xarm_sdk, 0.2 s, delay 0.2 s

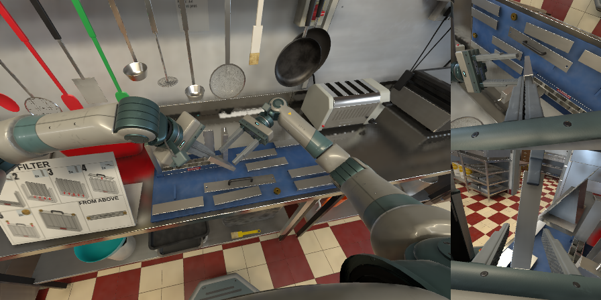R 534 -111 207, -46 82 -33, 87 49 0, 62. L 494 -37 280, 28 -49 -83, -43 71 -56, 1. Base. Head -12 49. Camera 133 -16 710, 64 -13 -75, -20 -98 0
right.set_servo_cartesian([533.9, -111.1, 207.4, -179.4, -70.5, 118.6])
right.set_gripper_position(414)
left.set_servo_cartesian([493.8, -36.8, 280.4, -145.6, -0.5, -149.3])
left.set_gripper_position(7)
base.move(0.0, 0.0, 0.0)
head.move(-11.5, 48.8)

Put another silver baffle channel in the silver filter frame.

right.set_servo_cartesian([578.6, -182.4, 174.1, -175.4, -56.2, 106.0])
right.set_gripper_position(362)
left.set_servo_cartesian([506.2, -23.1, 274.1, -150.5, -4.4, -133.4])
left.set_gripper_position(1)
base.move(0.0, 0.1, 0.0)
head.move(-11.4, 48.7)
